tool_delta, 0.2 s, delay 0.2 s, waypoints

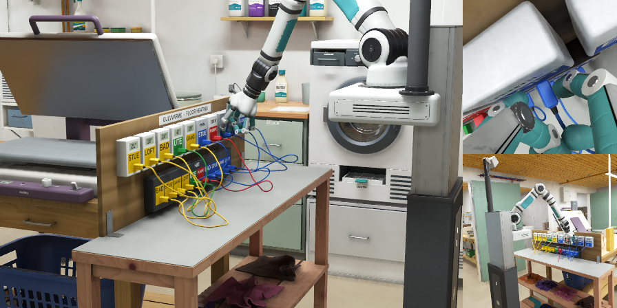R -12 375 2510, -49 85 17, 81 52 -27, 39, tips 0 28 100, 23 2 145, 16 22 108, -16 22 108, -15 -10 144. Base. Camera 562, 0 18 98, 100 0 0

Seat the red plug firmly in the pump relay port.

R464502462500494508499t500500500i498495501m500500500r500500499l497503501 B500500500
